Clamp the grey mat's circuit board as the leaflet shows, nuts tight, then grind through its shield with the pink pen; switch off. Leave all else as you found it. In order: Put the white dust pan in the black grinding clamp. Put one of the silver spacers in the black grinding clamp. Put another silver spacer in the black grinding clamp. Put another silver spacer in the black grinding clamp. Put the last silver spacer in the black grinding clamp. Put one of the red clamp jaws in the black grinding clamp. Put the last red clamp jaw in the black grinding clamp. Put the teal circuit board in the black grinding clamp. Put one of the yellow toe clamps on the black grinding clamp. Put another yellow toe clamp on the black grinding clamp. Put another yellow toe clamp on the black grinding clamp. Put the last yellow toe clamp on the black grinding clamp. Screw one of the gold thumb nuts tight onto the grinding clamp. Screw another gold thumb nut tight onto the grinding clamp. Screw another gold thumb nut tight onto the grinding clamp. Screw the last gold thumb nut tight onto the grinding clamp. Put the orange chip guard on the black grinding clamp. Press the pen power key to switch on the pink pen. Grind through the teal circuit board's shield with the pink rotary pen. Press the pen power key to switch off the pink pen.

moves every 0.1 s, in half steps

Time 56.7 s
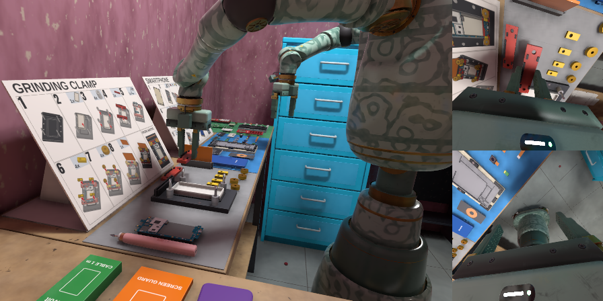C516 R559549539500600500571500571110e619465568 L477565443500600500597501478025e507478388

L488458411
L488480405
L488496405
L491514424
L495526452
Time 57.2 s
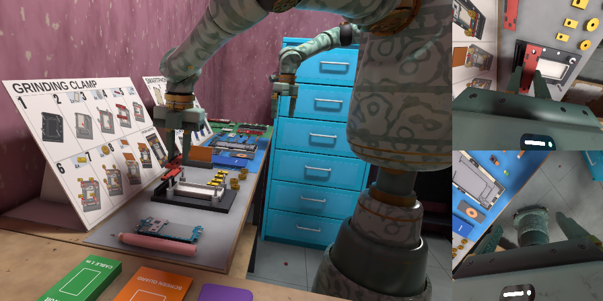C516 R559549539500600500571500571110e619465568 L474563420500600500597500477025e515472373

L497526478
L500518494
L500508500500500500500
hold
hold
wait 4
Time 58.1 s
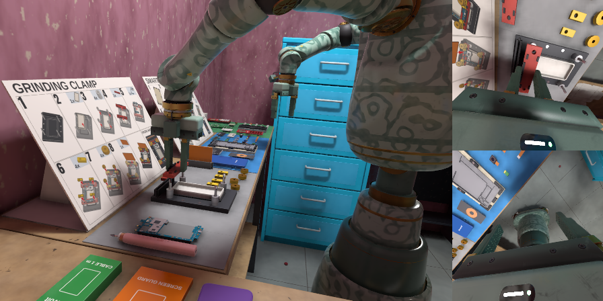C516 R559549539500600500571500571110e619465568 L473567419500600500597500477025e515473373

L502502500
L502504500
L502508500
L502510500
L502508500
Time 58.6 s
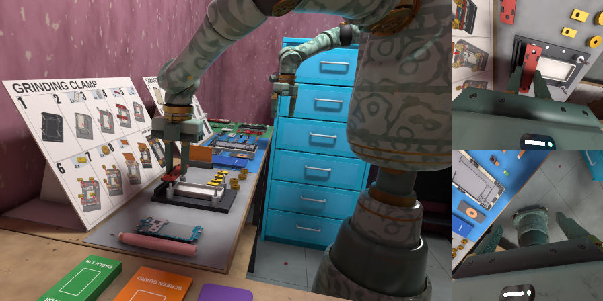C516 R559549539500600500571500571110e619465568 L473569419500600500597500477025e514473374

L500506500
hold
hold
hold
L502506500
L502516500
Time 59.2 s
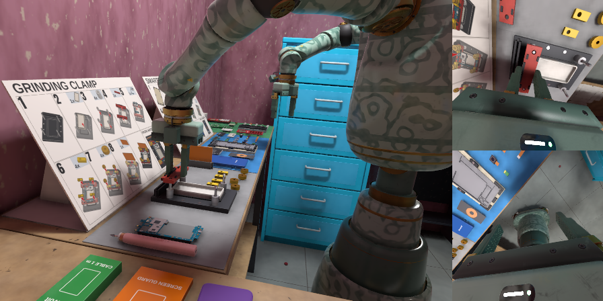C516 R559549539500600500571500571110e619465568 L473571419500600500597500477025e514474375

L500520500
L500520498
L502514500
L502506500
L500502500
hold
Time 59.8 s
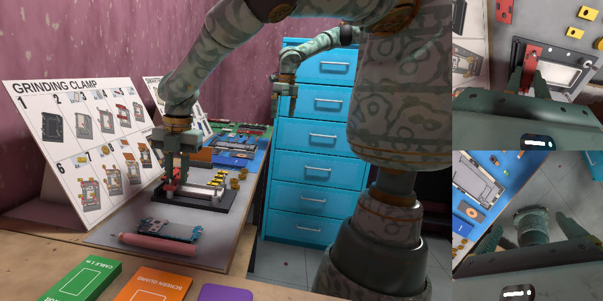C516 R559549539500600500571500571110e619465568 L473574419500600500597500477025e513476376

hold
L500500500500502500510
L500500500500502500508
L500500500500500500500
hold
L502496498
